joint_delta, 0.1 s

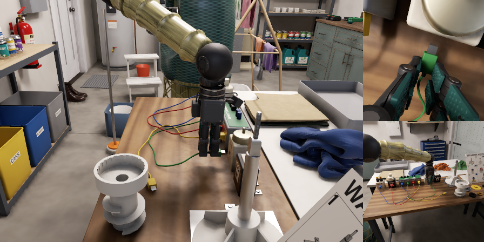R joints 110 21 52 70 -61 -69 -47, 927 -125 856, 1 0 -100, 100 -9 1, 18. Torso joints 541. Base. Camera 1578 -277 1242, -90 11 -42, 11 99 2

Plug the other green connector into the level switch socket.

R500492500497503501504482 B500500500
